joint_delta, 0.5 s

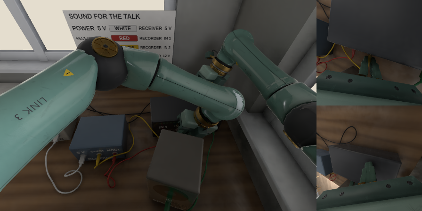R joints 90 1 -53 36 115 -117 32, 648 -39 890, -12 37 -92, 58 -73 -37, 0. L joints 111 -9 -118 75 132 -108 131, 497 4 828, 7 43 -90, 30 -87 -39, 8. Torso joints 227. Base. Head 13 45. Camera 192 18 1263, 70 15 -70, 22 -98 0

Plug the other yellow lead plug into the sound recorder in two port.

R492493497482488512482500 L495502502481485499481492 T499 B500500500
